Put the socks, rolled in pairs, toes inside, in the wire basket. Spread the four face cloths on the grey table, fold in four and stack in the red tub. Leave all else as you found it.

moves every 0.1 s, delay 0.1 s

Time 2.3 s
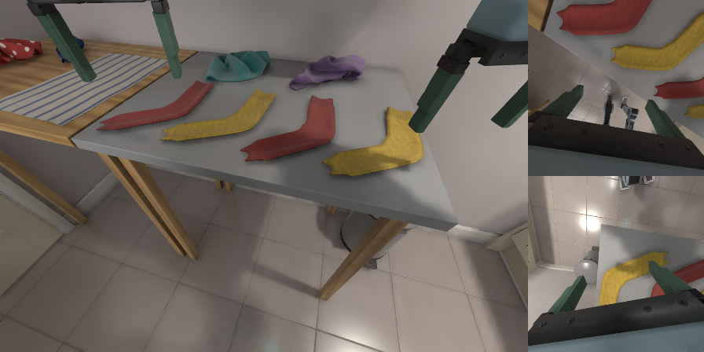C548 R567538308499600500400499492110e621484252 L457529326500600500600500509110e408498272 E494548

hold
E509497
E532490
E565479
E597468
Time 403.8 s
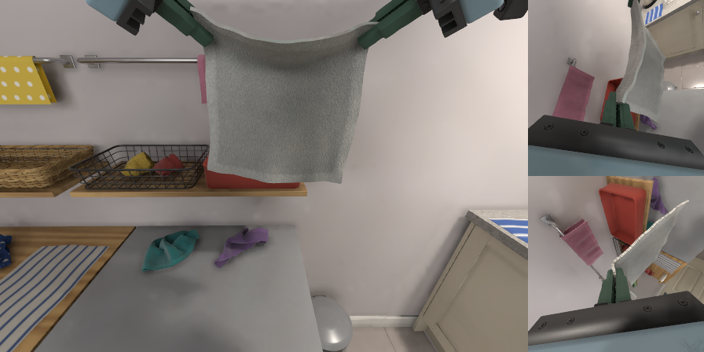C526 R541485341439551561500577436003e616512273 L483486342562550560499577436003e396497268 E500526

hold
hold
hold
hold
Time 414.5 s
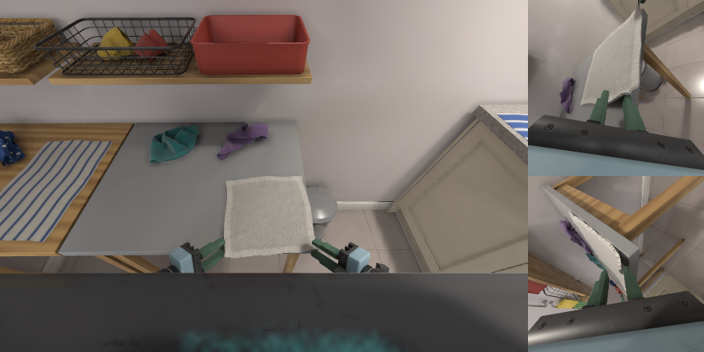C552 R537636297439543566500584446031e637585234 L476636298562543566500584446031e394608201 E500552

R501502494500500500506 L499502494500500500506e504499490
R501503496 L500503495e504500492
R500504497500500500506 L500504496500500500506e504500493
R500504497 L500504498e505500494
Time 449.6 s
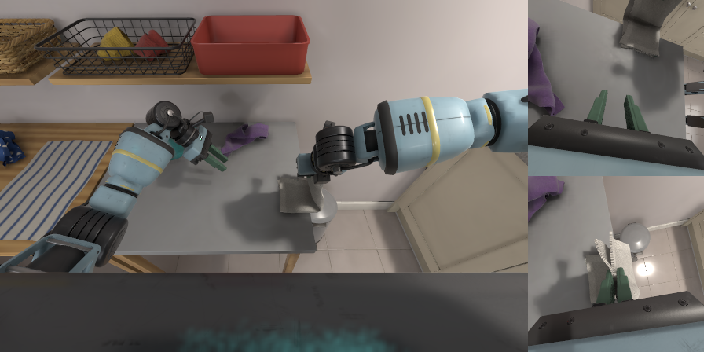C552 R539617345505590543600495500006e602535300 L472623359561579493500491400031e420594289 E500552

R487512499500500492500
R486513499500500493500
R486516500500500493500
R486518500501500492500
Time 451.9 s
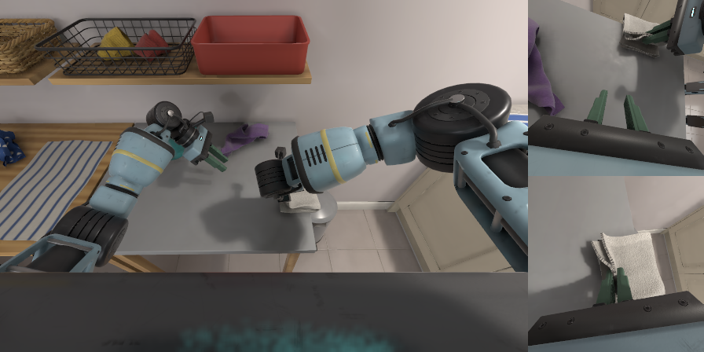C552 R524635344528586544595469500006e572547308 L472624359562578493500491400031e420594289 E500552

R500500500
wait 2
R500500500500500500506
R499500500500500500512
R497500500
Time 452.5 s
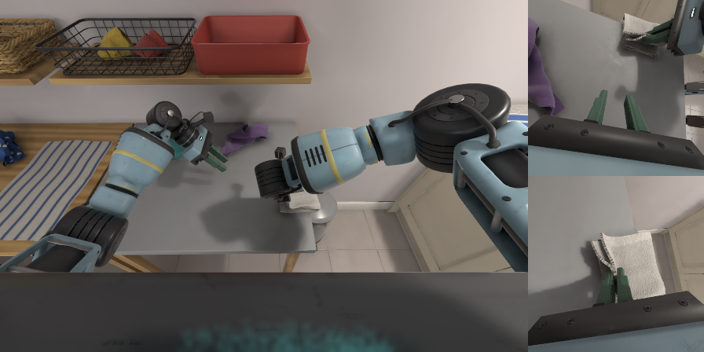C552 R524635344528586544595469500011e572547308 L472624359562579493500491400031e420594289 E500552

R496499500501501500506
R496499500
R496499500500500500504
R495498500
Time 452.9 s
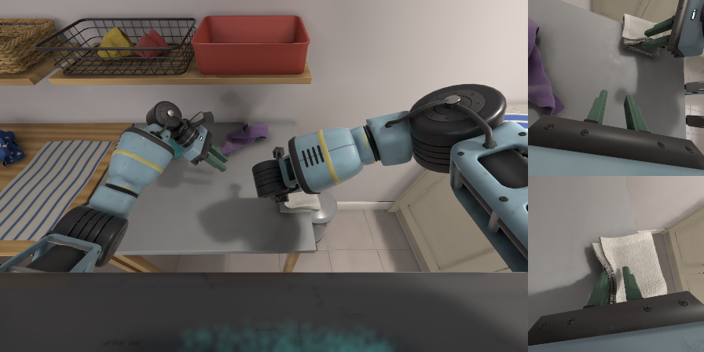C552 R522635344528585544595469499024e570547309 L472624359562579493500491400031e420594289 E500552

R494497499
R493495498
R493493498500500500504
R495491498
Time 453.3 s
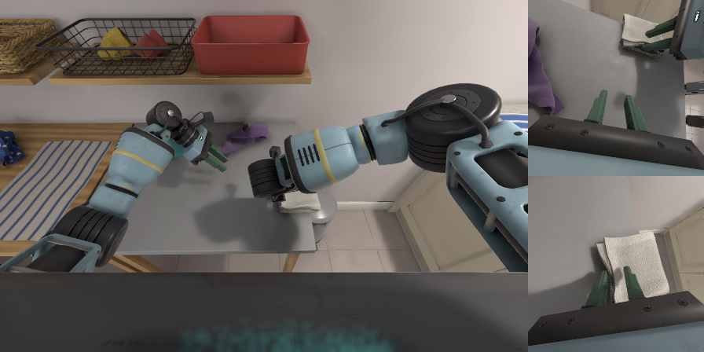C552 R520634343528585544595469500028e569547309 L472624359562579493500491400031e420594289 E500552

R496489498
R499486499500500503500
R501483499500500506503
R503484499500500509500
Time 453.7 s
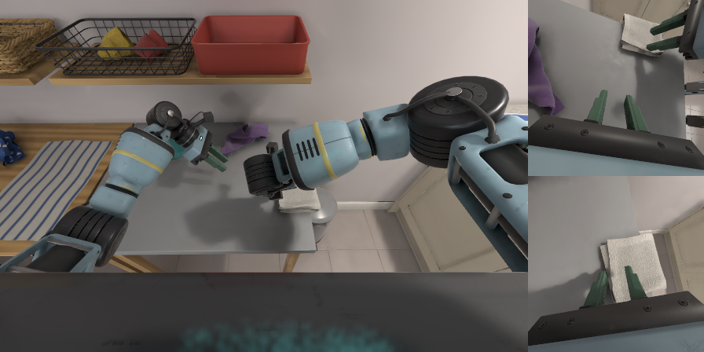C552 R518629343526586544596471500032e569544309 L472624359562578493500491400031e420594289 E500552

R505486499500500511500e527489498
R510491499500500513500e533492495
R515495500499500514505
R520495500499500516500
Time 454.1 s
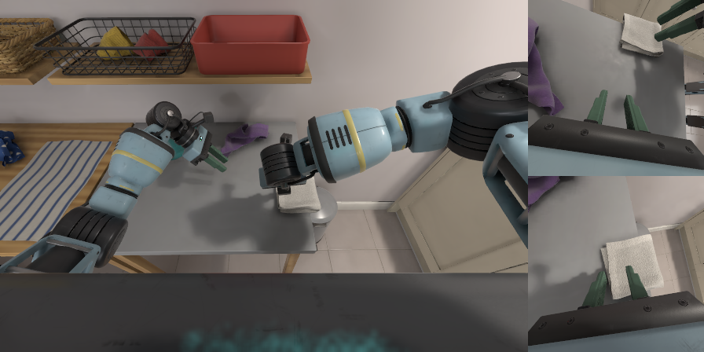C552 R521622342512589544599487500035e582539307 L472624359562578493500491400031e420594289 E500552

R525498499500500518500
R526497499500500518500
R525497499500500516505
R519497500500500512500
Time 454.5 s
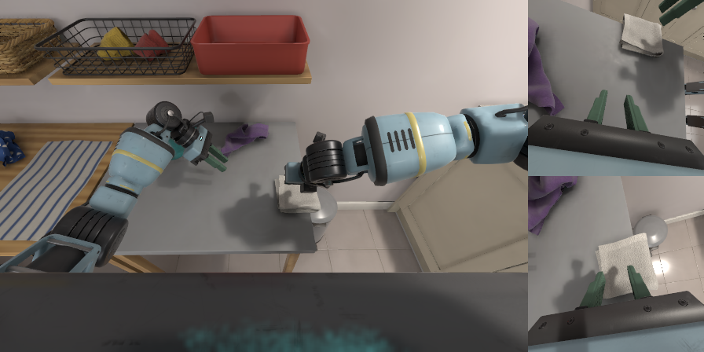C552 R531621342489589544599513500040e604541299 L472624359562578493500491400031e420594289 E500552

R513499500500500508500
R506499500500500504500
Re502497499
hold
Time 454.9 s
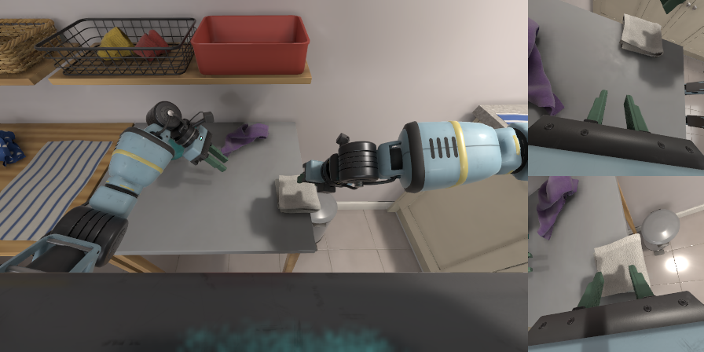C552 R537620341477586545597526500045e616543292 L472624359562578493500491400031e420594289 E500552

hold
R504502500500500502504
R510503500500500505509
R517505499499500509500
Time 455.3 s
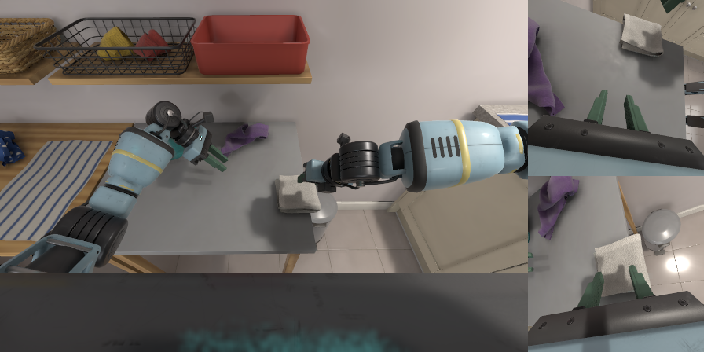C552 R537620341476586545596527500046e616542291 L472623359562578493500491400031e420594289 E500552

R521506499500500513504
R524508498500500515500
R525509498500500516505e525506472
R522510498500500517500
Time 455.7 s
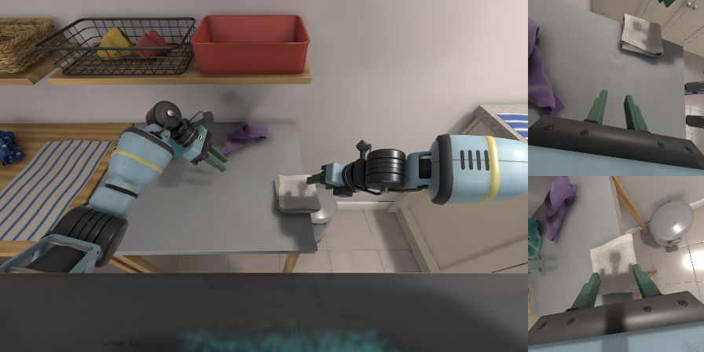C552 R546623341461581545590544500058e627547281 L472623359562578493500491400031e420594289 E500552

R517511498500500517504
R510511499500500516500
R503512500500500516504
R498515501500501516500e488494516
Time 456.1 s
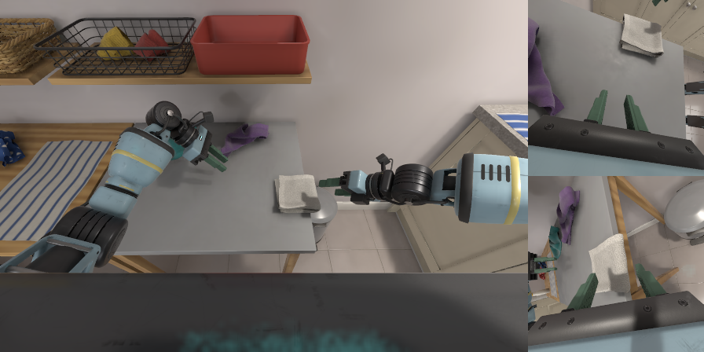C552 R554628340442568545576565500067e633548273 L472623359562579493500491400031e420594289 E500552

R496518501500501516503e486504517
R496520500499500516500e488516512
R496520499499499515504e491524507
R496514500500500512500e494522503
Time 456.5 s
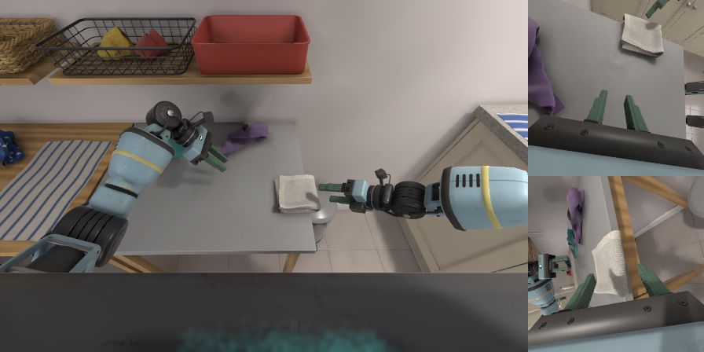C552 R553636340428552546558581499074e629550279 L472624359562579493500491400031e420594289 E500552

R497510500500500508500e496517501
R499504500
hold
R500500500
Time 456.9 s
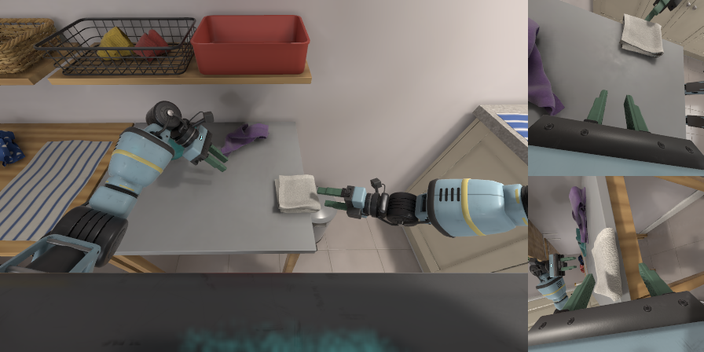C552 R552640340421542545547588500078e626557280 L472623359562579493500491400031e420594289 E500552

hold
R499500500
R497500501
R495501502e499505499
R492501503e499508499
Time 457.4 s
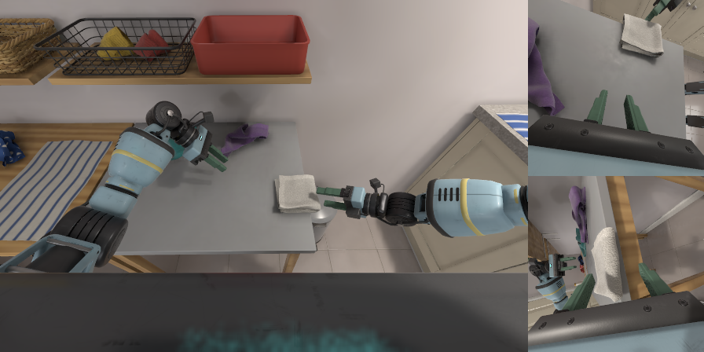C552 R551640341422542546547588500078e626557281 L472623359562579493500491400031e420594289 E500552

R489501505e497508502
R486502506
R485501507
R487501506
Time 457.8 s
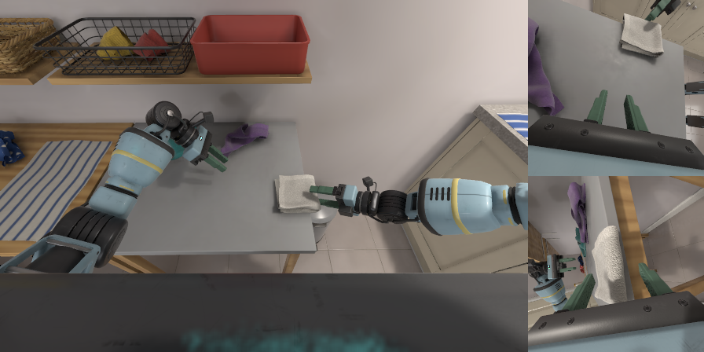C552 R546641343422542545547588500078e625560281 L472623359562579493500491400031e420594289 E500552

R487501504
R491501503
R494501503
R497500502
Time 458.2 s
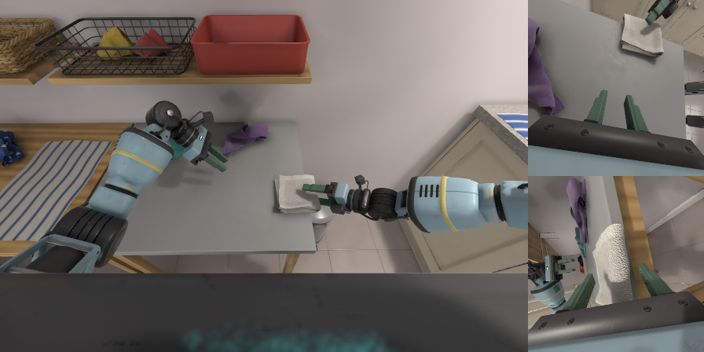C552 R541641345422542545547588500078e622562283 L472623359562579493500491400031e420594289 E500552

hold
hold
R500500500500500500489
hold
R500500500
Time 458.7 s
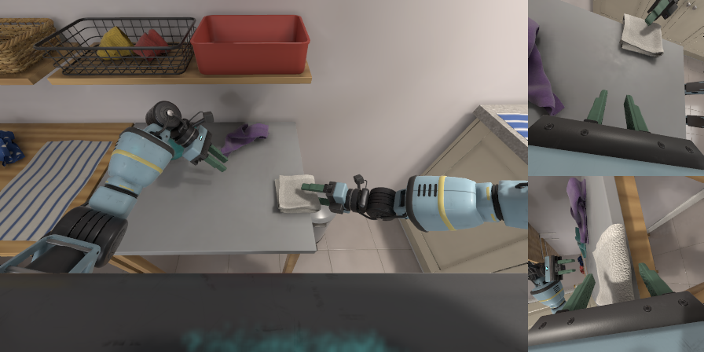C552 R540641345422542545547588500073e621562284 L472623359562579493500491400031e420594289 E500552

hold
R501500500500500500489
R501499500
R501499500500500501488
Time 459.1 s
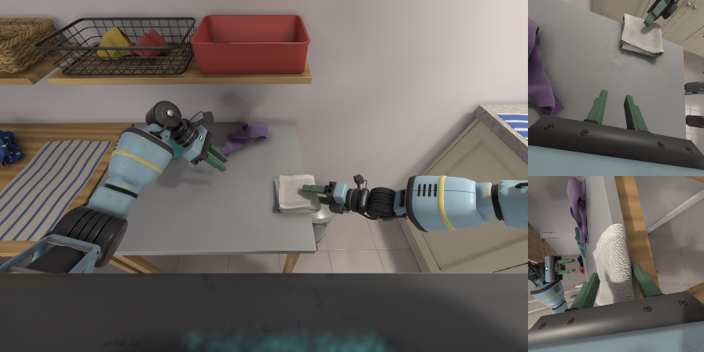C552 R540641345422542545547588500056e621562284 L472623359562578493500491400031e420594289 E500552

R501499500
R501499500501500500489
R501498500
R501499499500500500490
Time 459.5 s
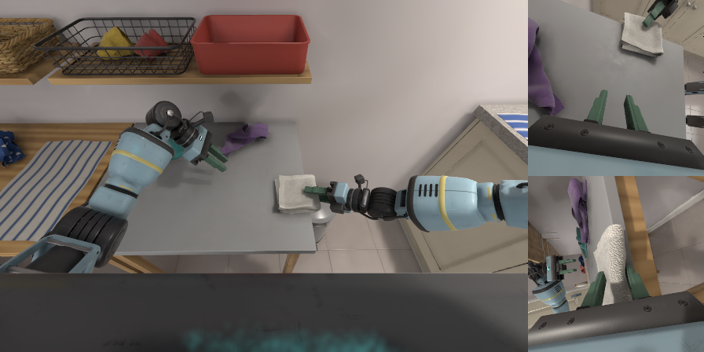C552 R541641345421541546547588500033e622562284 L472623359562578493500491400031e420594289 E500552

R501498500
R500498500500500500490
R500499500500500500490
R501500500500500500496
